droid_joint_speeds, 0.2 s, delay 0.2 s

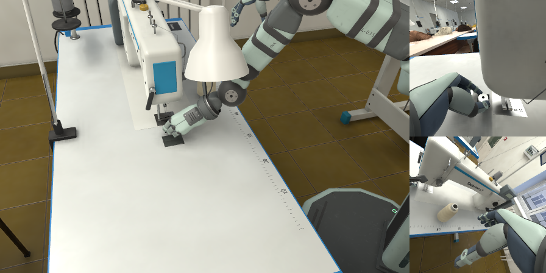R joints 133 -14 66 74 67 -13 -2, 526 98 215, 0 0 -100, 100 0 0, 81, tips 13 -10 103, 18 89 104, 3 90 105, -11 90 102. L joints 118 13 1 95 26 28 77, 620 365 11, 64 -17 -75, -25 -97 0, 8, tips 14 -25 104, 13 -54 105, 6 -37 56, -9 -35 49. Torso joints 633. Camera 201 946 592, 36 -67 -65, -87 -49 2

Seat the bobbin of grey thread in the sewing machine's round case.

[0.00, 0.00, 0.00, 0.00, 0.00, 0.00, 0.00, 0.00, 0.000, 0.000, 0.000, 0.000, 0.000, 0.000, 0.000, 0.000, 0.000, 0.000, 0.000, 0.000, 0.00, 0.00, 0.00, 0.00, 0.00, 0.00, 0.00, 0.93, 0.003, 0.012, 0.004, -0.004, -0.019, 0.005, 0.000, 0.000, 0.000, 0.000, 0.000, -0.007, 0.000]
